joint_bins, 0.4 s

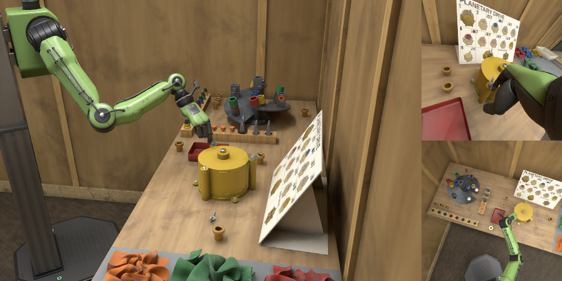R joints 17 36 94 -95 82, 519 -471 137, 20 2 -98, 11 -99 0, 23, tips 15 20 125, 14 73 125, 6 44 74, -10 40 66. Torso joints 739. Base. Camera -61 -1700 782, 40 81 -44, 89 -45 -2

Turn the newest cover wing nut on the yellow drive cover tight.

127 129 128 126 129 55 128 128 128 128 128 128 128 128 128 128 128 128 128 128 128 128
